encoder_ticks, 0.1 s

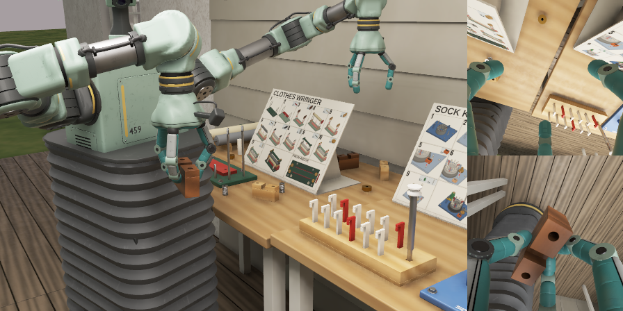R joints 109 42 -88 108 -116 124 -39, 450 -199 279, 0 0 -100, -46 -89 0, 23, tips 0 -26 147, 11 12 143, -12 12 143. L joints 141 69 -121 82 -130 142 -8, 413 529 341, 0 -1 -100, 80 59 -1, 105, tips 0 62 147, 52 -30 147, -52 -30 147. Torso joints 323. Base. Camera 1112 -769 566, -66 70 -28, 74 68 -3
3283,2529,1052,3275,733,3460,1608,23,0,-26,147,11,12,143,-12,12,143,3654,2835,675,2979,565,3658,1956,105,0,62,147,52,-30,147,-52,-30,147,323,0,0,2048

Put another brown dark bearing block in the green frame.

3283,2529,1051,3274,733,3460,1607,8,0,-15,143,11,7,142,-11,6,142,3656,2875,654,2877,478,3675,2100,85,0,53,147,35,-20,146,-35,-20,146,323,0,0,2048
